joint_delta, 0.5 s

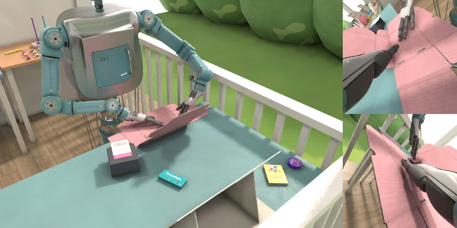R joints 18 22 -72 102 -12 -37 39, 320 50 722, 19 21 -96, 64 71 28, 29, tips 55 104 74, 26 143 98, 4 153 102. L joints 23 48 -28 94 76 -71 -59, 416 286 789, -3 10 -99, -23 97 10, 27, tips 57 -104 74, 26 -140 101, 5 -151 105. Torso joints 318. Base. Camera 1408 -536 1628, -69 48 -55, 58 81 -2

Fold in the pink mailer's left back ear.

R516496486488536471489485t499500500i500500497m501481516 L520478486476481499503501t499500500i500497496m498496494 B500500500
